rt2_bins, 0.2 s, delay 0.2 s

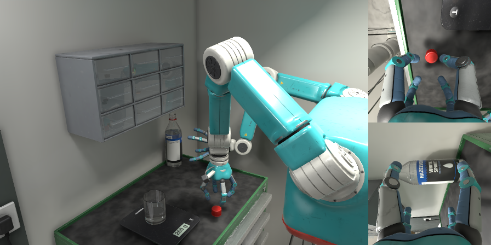R 605 -141 111, 95 31 -6, -27 68 -68, 126, tips 0 -73 123, 72 0 123, 0 72 123, -72 0 123. L 355 97 72, -1 0 -100, 70 71 0, 56, tips 0 35 123, 35 0 123, 0 -35 123, -35 0 123. Camera -39 855 639, 54 -77 -34, -83 -56 -2

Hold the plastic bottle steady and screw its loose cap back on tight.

0 128 127 128 127 127 128 0 128 128 128 128 128 128 128 128 128 128 128 128 128 128 128 128 128 128 141 128 128 128 128 128 128 128 128 128 128 128 128
